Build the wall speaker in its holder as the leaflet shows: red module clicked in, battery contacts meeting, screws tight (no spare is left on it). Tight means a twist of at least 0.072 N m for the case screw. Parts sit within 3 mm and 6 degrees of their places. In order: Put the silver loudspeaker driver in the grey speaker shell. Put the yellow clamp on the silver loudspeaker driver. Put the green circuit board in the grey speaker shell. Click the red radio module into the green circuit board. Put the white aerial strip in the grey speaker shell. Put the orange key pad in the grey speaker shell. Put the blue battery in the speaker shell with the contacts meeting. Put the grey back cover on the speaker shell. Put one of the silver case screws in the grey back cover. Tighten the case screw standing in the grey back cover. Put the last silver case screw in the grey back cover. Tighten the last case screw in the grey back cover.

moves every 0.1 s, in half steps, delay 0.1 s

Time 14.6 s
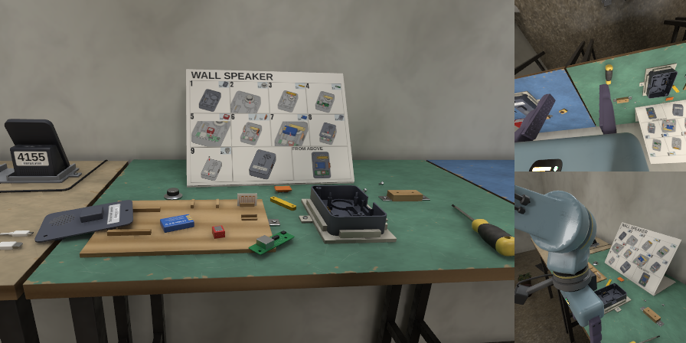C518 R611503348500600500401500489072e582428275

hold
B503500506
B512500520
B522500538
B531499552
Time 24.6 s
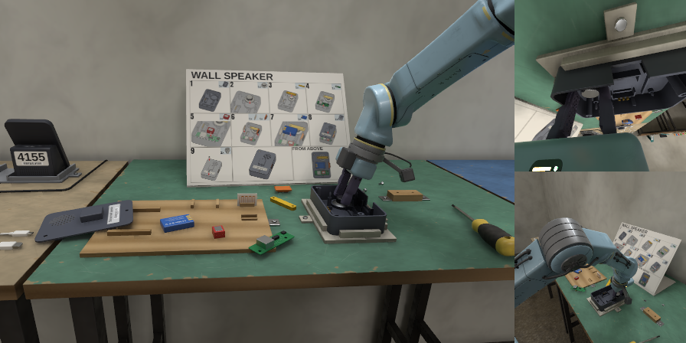C518 R546563409470595497512500401033e592469351

hold
R500498500
R500482500
R500458500
R492434503498508497500
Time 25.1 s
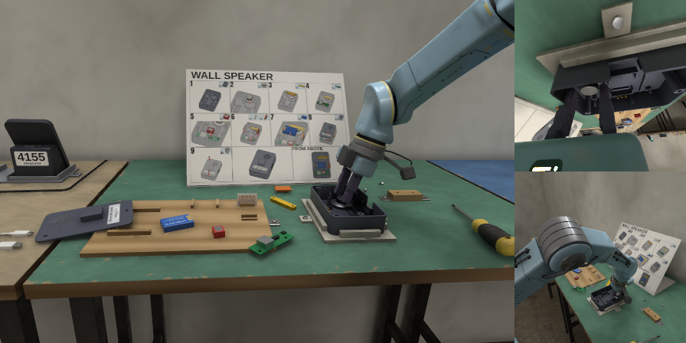C518 R546561409470595496512500401033e592468350

R477418506495518493500
R455438509492536486492
R433482515491556480500
R416518520488568476500
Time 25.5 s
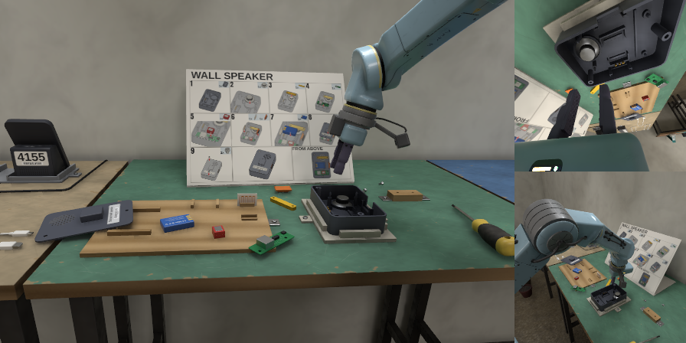C518 R539547410477597498490495401026e584460346

R413528519490572475500
R417534517494570475500
R425542516500564478500e402534520
R443546513500550483500
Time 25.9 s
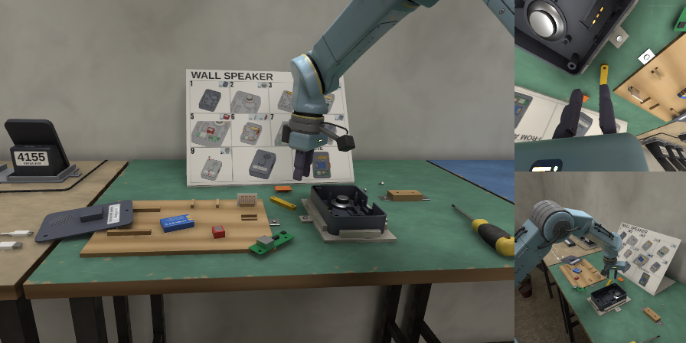C518 R521554414494600499441496419026e559463350

R470546506500528490500
R490538502
R498522501500502500500
hold
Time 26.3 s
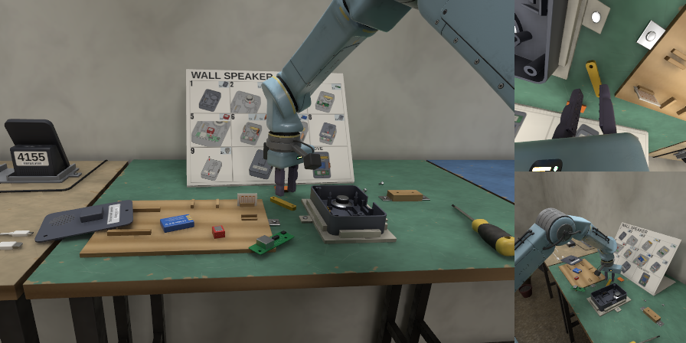C518 R515563415500600500427500432026e548469354

hold
hold
R498510497
R497520495
R499522498
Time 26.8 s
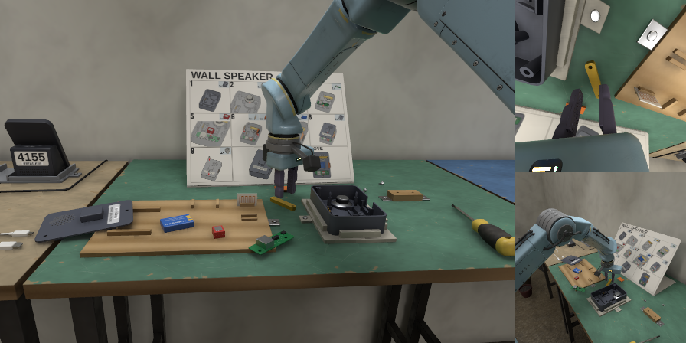C518 R514564415500600500427500432026e547470354

R501518502
R501512502
R501508502
hold
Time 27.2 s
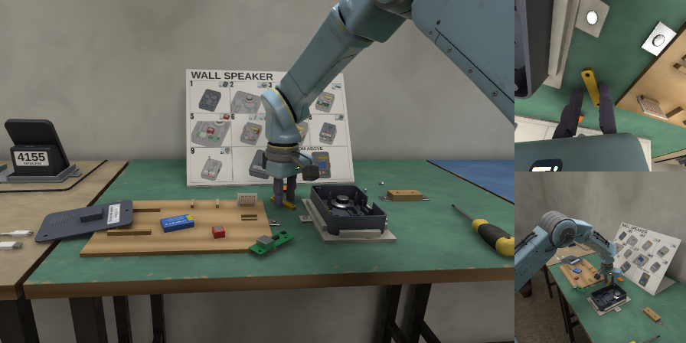C518 R514568415500600500427500432026e547472355

hold
R500498500500500500474
hold
R500500500
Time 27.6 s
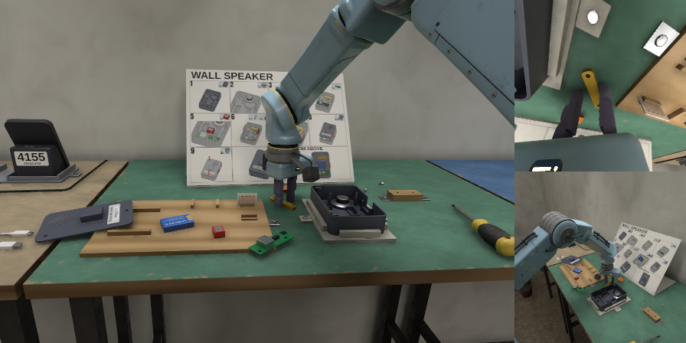C518 R514568415500600500427500432024e547472355

hold
hold
hold
hold
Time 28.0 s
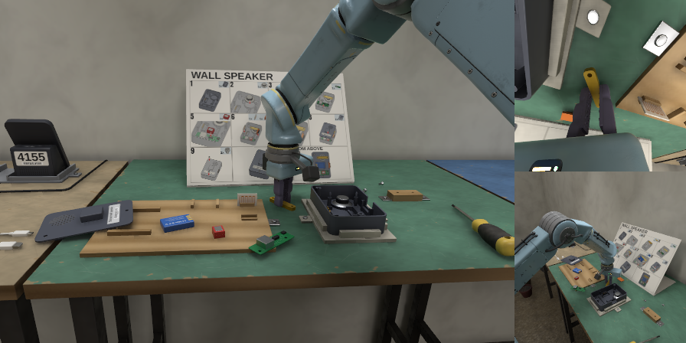C518 R514568415500600500427500432013e547472355

hold
R500472500
R504440499500496500500
R531426495500474500500
R562430491500450500500
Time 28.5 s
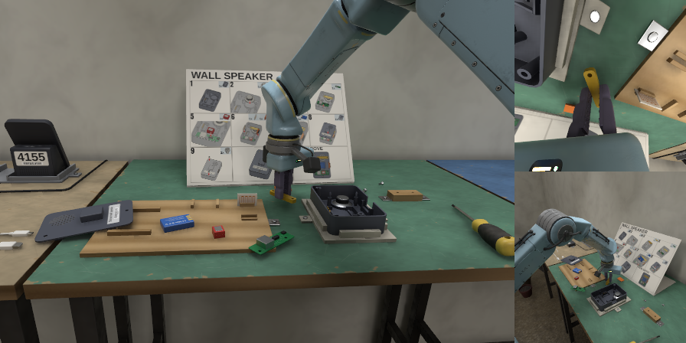C518 R515562415500600500428500431013e548469353

R588454487498430501500
R599478484498418501500
R602496485499416498500
R593504486500422500500
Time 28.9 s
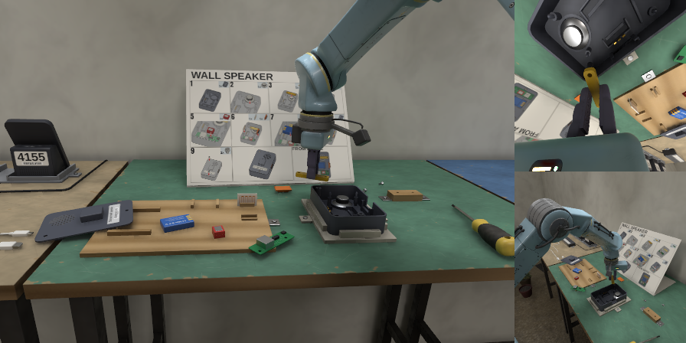C518 R532551413500600500469500405013e563460349

R564522490498446501500
R531534495500474500500
R510528498
R504510499500498500500
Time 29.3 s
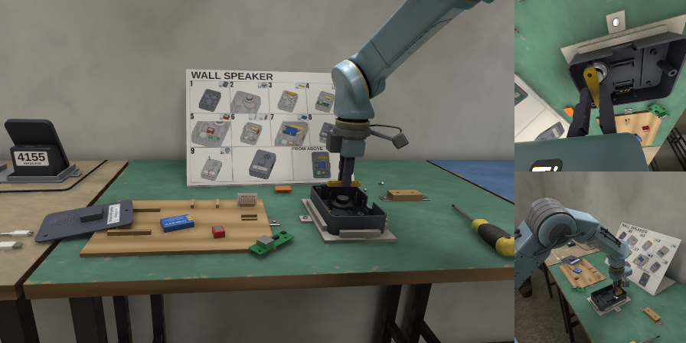C518 R546555411500600500510500401013e574460348

hold
hold
hold
R498504501
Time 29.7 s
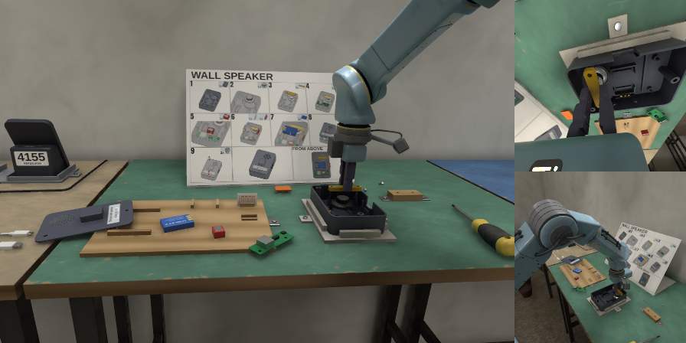C518 R547557411500600500511500401013e574461348

R497508502
R498510501
R500510500
R500510500
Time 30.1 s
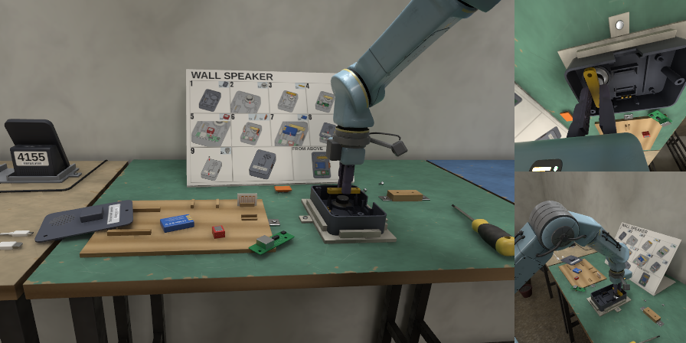C518 R547558411500600500511500401013e574462349

R500510500
R500510500
R500510500
hold
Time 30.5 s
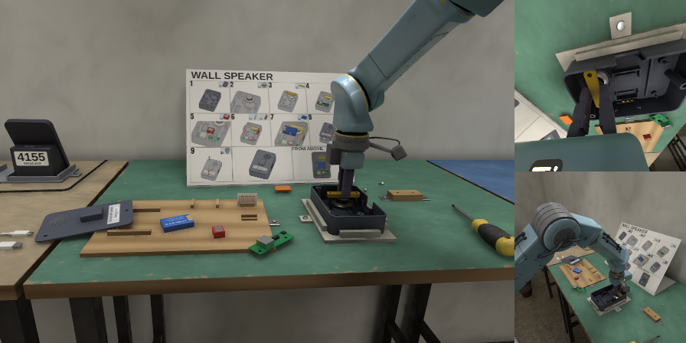C518 R546561411500600500511500401013e574463350

hold
R500502500499500498510
R500502500499500498508
hold
hold
